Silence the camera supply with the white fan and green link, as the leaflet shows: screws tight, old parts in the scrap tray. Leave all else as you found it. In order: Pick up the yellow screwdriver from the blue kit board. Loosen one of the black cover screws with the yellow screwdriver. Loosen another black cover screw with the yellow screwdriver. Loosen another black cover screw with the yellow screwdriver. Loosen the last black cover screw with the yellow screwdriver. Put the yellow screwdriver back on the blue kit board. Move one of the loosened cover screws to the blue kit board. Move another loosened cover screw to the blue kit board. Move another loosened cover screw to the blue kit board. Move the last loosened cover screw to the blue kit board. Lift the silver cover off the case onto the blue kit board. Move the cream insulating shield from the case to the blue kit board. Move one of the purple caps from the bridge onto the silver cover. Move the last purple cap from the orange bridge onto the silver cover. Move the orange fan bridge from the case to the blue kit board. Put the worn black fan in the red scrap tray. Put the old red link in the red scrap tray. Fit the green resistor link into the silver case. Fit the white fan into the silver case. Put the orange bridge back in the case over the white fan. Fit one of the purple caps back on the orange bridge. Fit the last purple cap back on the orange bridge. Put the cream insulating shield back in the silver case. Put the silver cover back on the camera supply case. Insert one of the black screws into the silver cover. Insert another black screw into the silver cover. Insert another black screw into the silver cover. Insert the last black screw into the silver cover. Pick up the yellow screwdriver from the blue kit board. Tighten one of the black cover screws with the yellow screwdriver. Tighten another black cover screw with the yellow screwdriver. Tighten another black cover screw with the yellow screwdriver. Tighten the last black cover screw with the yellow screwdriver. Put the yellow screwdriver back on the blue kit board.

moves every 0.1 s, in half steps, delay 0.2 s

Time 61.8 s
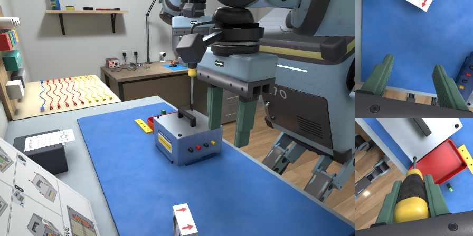C524 R511533421501600497400501506028e498495497 L519545333499600501452499587055e594501316

R500498500500618500500
R500500500500616500500e524464502
R500500500500616500500
R500498502500618500500
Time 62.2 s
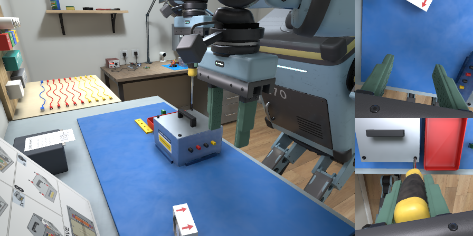C524 R511533421498600497442502582028e502488498 L519545333499600501452499587055e594501316

R500500502502618500500e529464497
R500500500500608500500
R500498500500566500500
R500500500500524500500
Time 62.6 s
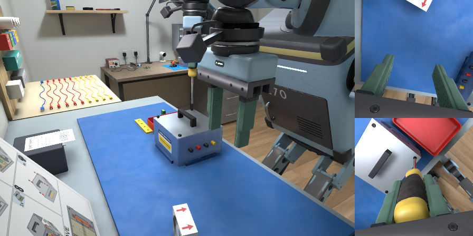C524 R511533421497600499528502596028e508480498 L519545333499600501452499587055e594502316

R500500500500504500500
hold
R500500500
R500510500
